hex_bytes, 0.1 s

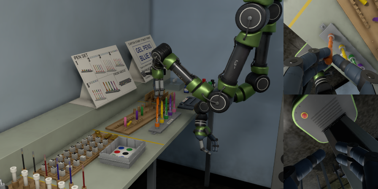R 371 810 1576, 47 87 -16, 77 -32 56, 17, tips 0 -18 145, 12 16 147, -12 16 147. L 77 501 1584, 1 100 -2, -24 2 97, 3, tips 0 11 146, 12 -9 147, -12 -11 146. Base. Camera 1545, 0 30 95, 100 0 0

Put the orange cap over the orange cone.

800800800800800800DDB8008008008008008008008008007FE806877800800800FFF800800800800800800800800800800800800
